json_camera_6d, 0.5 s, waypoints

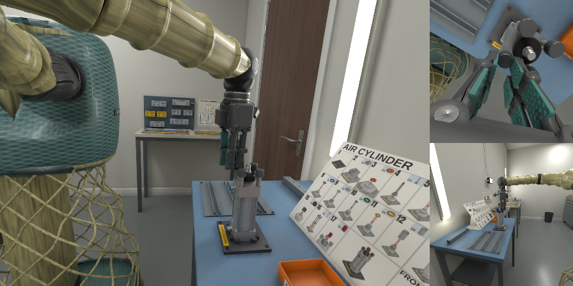R 45 45 513, -6 97 23, 41 23 -88, 20. Base. Camera 376, 6 -97 -22
{"arm": {"position": [0.045, 0.045, 0.513], "rotation": [0.912, -0.042, 0.408, 0.407, 0.228, -0.885], "gripper": 0.020}, "base": [0.000, 0.000, 0.000]}

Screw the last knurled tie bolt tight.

{"arm": {"position": [0.047, 0.042, 0.529], "rotation": [0.846, 0.166, -0.506, -0.530, 0.162, -0.833], "gripper": 0.012}, "base": [0.000, 0.000, 0.000]}
